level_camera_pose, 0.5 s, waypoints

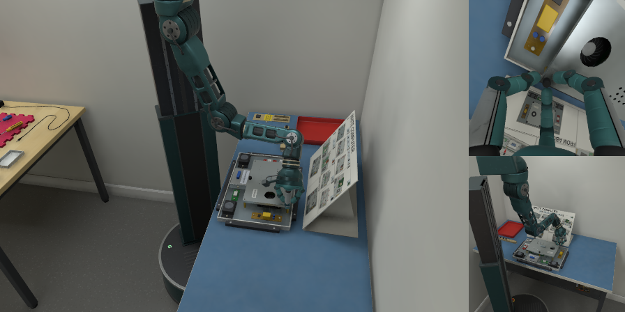R 150 973 964, -1 100 1, 21 -1 98, 22, tips 0 -20 152, 17 10 152, -16 9 152. Base. Camera 1043, -3 62 79, 100 5 0
R538743491499600501521499598022t500500500i500500500m500500500 B500500500

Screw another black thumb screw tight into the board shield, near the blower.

R538743491500600500431500572018t500505500i496498500m499500500
